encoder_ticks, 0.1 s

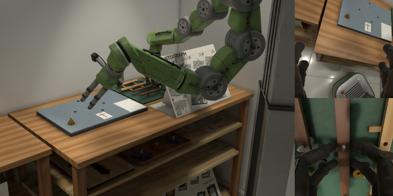R joints 50 36 5 32 25 -87 16, 417 -595 40, 0 0 -100, 76 -65 0, 21, tips 18 -18 146, 18 19 146, -18 19 146, -18 -19 146. L joints 22 -12 40 91 87 -127 103, 521 192 292, 41 -55 -73, -52 -80 31, 126, tips 18 74 147, 18 -74 147, -18 -74 147, -18 74 147. Torso joints 817. Base. Camera 205 1494 809, 11 -92 -38, -99 -13 2
2613,2458,2108,2413,2336,1058,2235,21,18,-18,146,18,19,146,-18,19,146,-18,-19,146,2294,1914,2508,3078,3043,605,3215,126,18,74,147,18,-74,147,-18,-74,147,-18,74,147,817,0,0,2048

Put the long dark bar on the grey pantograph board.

2613,2458,2108,2413,2336,1058,2235,14,18,-14,146,18,15,146,-18,15,146,-18,-15,146,2294,1914,2508,3078,3043,605,3215,126,18,74,147,18,-74,147,-18,-74,147,-18,74,147,817,0,0,2048
